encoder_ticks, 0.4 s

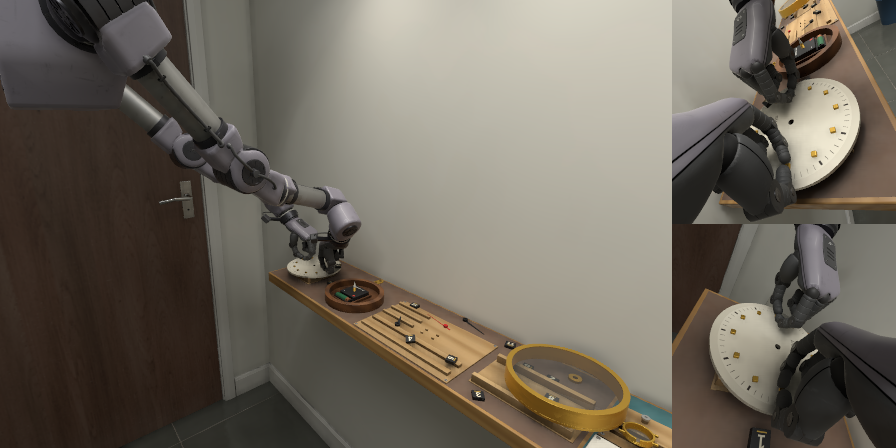R joints 35 -9 37 34 -58 -77, 565 -66 18, 0 6 -100, 40 91 5, 0, tips 16 36 108, 21 52 109, 5 43 65, -12 41 57, -27 38 53. L joints 37 -9 32 34 -56 -78, 567 56 18, 0 -6 -100, -39 92 -5, 0, tips 15 -37 108, 21 -53 110, 5 -44 65, -12 -41 58, -27 -39 53. Torso joints 661. Base. Camera -79 -883 466, 61 74 -28, 77 -64 0
2446,1948,2469,2432,1391,1177,0,16,36,108,21,52,109,5,43,65,-12,41,57,-27,38,53,2473,1940,2417,2438,1409,1161,0,15,-37,108,21,-53,110,5,-44,65,-12,-41,58,-27,-39,53,661,0,0,2048

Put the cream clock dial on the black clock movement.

2395,1938,2617,2391,1310,1238,0,17,43,105,21,46,105,5,44,63,-12,42,56,-27,40,51,2413,1930,2586,2391,1318,1229,0,16,-40,107,21,-50,108,5,-44,65,-12,-42,58,-27,-39,53,661,0,0,2048
